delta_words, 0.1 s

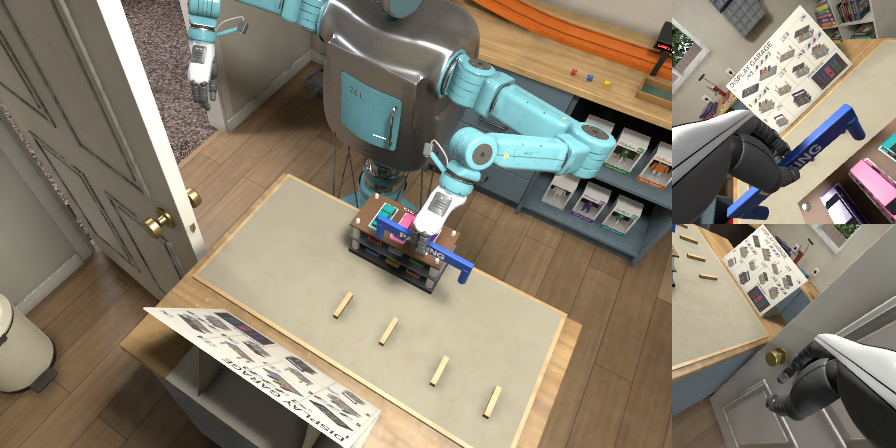R -290 799 952, 0 100 0, -21 0 -98, 10, tips 15 29 124, 15 65 125, 7 43 74. L 196 844 573, 0 100 -1, 56 1 83, 7, tips 15 -34 124, 20 -56 125, 4 -57 125. Base. Camera 1910, 2 81 59, 100 -2 0

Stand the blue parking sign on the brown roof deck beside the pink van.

R right 0 open 1t500500500i501500500m500500500 L left 29 up 16 away 36 cw 1 close 7t501485495i499510496m500505498
